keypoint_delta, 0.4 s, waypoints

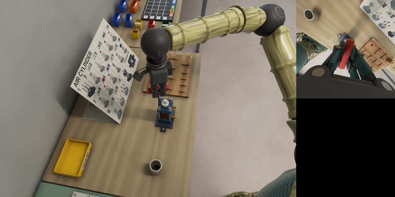R -6 673 494, 1 100 0, -18 0 98, 16. Base. Camera 921, -5 83 56, 100 7 0

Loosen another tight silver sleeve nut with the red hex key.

R500492500494501515502501484 B500500500
